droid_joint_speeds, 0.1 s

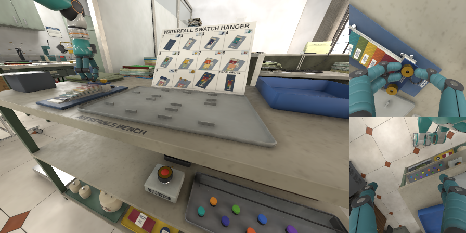R joints 116 94 -39 137 134 -107 -8, 286 -240 256, 0 -1 -100, 0 100 -1, 126, tips 0 -75 146, 12 74 147, -12 74 147. L joints 110 127 -107 90 -71 71 34, 311 664 50, 0 0 -100, 60 80 0, 24, tips 0 21 130, 12 -20 131, -12 -20 131. Torso joints 367. Base. Camera 161 61 138, 66 60 -45, 67 -74 0

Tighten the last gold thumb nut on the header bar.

[0.00, 0.01, 0.00, 0.00, 0.00, 0.00, -0.01, 0.00, 0.000, 0.000, 0.000, 0.000, 0.000, 0.000, 0.000, 0.000, 0.000, -0.36, -0.04, 0.23, 0.03, 0.09, -0.08, 2.16, 0.81, 0.000, 0.000, 0.000, 0.000, 0.000, 0.000, 0.000, 0.000, 0.000, 0.000, 0.000, 0.000, 0.00]
